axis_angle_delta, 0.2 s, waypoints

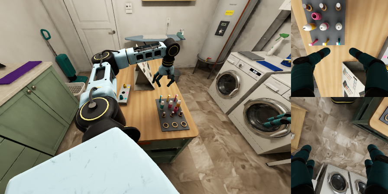R 565 -71 287, 0 0 -100, 0 100 0, 112, tips 19 -66 131, 19 66 131, -19 66 131, -19 -66 131. L 453 439 211, 3 7 -100, -88 48 1, 38, tips 19 27 131, 19 -27 131, -19 -64 131, -19 63 131. Base. Head 59 45. Camera 96 72 594, 36 60 -71, 86 -52 0

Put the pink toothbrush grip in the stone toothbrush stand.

right position: 0.0 0.0 0.0; rotation: 0.97 -0.23 0.04 0.1
left position: 3.0 -6.1 -3.0; rotation: -0.93 0.36 0.00 2.6; gripper: 3.8; thumb: 0.0 0.0 0.0; index: 0.0 -0.1 0.0; middle: 0.0 0.1 0.0; ring: 0.0 0.0 0.0
base: 0.0 0.0 0.0
